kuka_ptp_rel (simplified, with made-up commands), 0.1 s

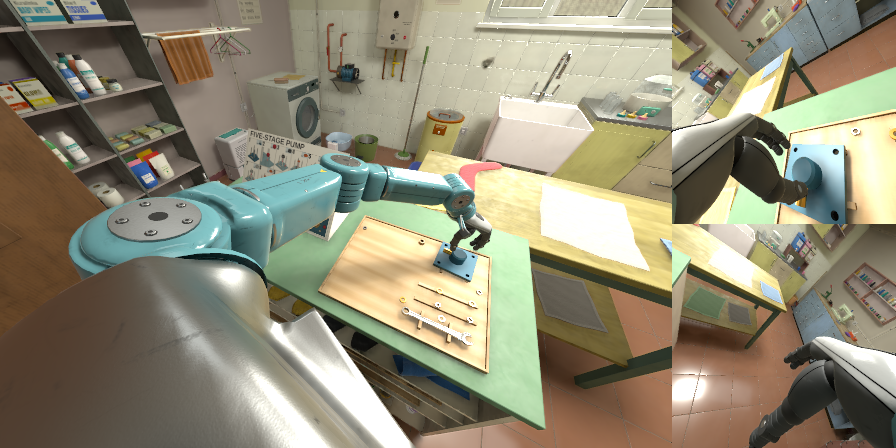R joints 94 102 -82 129 -110 69 -135, 371 -450 1142, 0 0 -100, 97 -24 0, 96, tips 15 -12 123, 21 106 124, 4 106 125. L joints 76 26 -88 55 78 -40 3, 647 174 950, 0 0 -100, -88 47 0, 52, tips 15 -13 125, 24 -80 125, 6 -80 125. Torso joints 399. Base. Head 53 45. Camera 89 65 1459, 43 57 -70, 80 -60 0

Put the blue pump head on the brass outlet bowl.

L: PTP_REL {A1 -0.85, A2 -0.61, A3 0.28, A4 -1.28, A5 0.39, A6 0.67, A7 -1.33}
L: GRIP(52.9)
